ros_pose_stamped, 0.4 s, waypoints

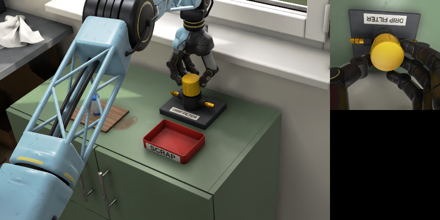R 933 250 918, -1 6 -100, -1 100 6, 38, tips 0 -30 176, 30 32 178, 0 32 178, -30 14 174. Camera -159 -536 1815, 61 51 -60, 58 -81 -9
pose: {position: {x: 0.9330, y: 0.2504, z: 0.9178}, orientation: {x: 0.005, y: -1.000, z: -0.028, w: 0.006}}
gripper: {position: 0.0383}
thumb: {thumb_x: 0.0000, thumb_y: -0.0297, thumb_z: 0.1756}
index: {index_x: 0.0303, index_y: 0.0324, index_z: 0.1781}
middle: {middle_x: 0.0000, middle_y: 0.0319, middle_z: 0.1778}
ring: {ring_x: -0.0303, ring_y: 0.0141, ring_z: 0.1737}

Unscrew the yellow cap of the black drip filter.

pose: {position: {x: 0.9322, y: 0.2621, z: 0.9198}, orientation: {x: 0.335, y: -0.942, z: -0.029, w: 0.012}}
gripper: {position: 0.0233}
thumb: {thumb_x: 0.0000, thumb_y: -0.0031, thumb_z: 0.1645}
index: {index_x: 0.0303, index_y: 0.0151, index_z: 0.1732}
middle: {middle_x: 0.0000, middle_y: 0.0154, middle_z: 0.1730}
ring: {ring_x: -0.0303, ring_y: 0.0143, ring_z: 0.1736}
